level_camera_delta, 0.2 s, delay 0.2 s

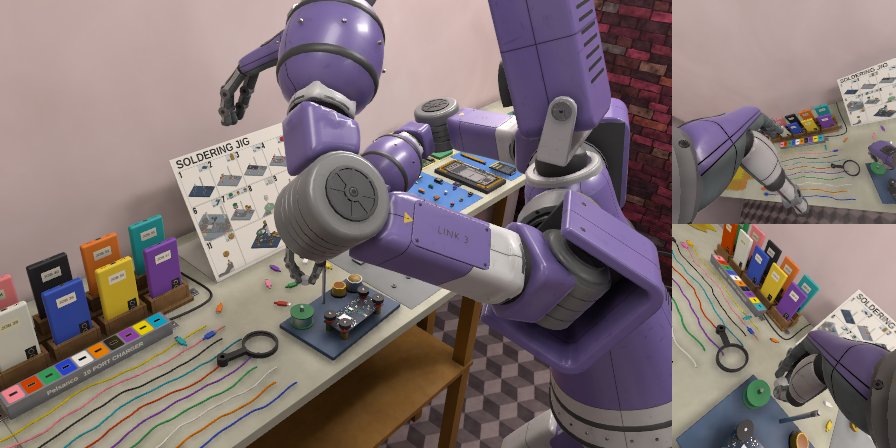R -41 752 1029, 0 100 0, -93 0 36, 10, tips 15 34 124, 23 59 125, 6 60 125, -10 42 56. L -79 336 834, 0 100 0, 94 0 -34, 96, tips 15 12 123, 21 -106 124, 4 -106 125, -13 -107 122. Base. Camera 877, 1 52 85, 100 -3 0

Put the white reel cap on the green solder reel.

R492546497500498501490t501508498i499495499m500497498r500500500 L500500500
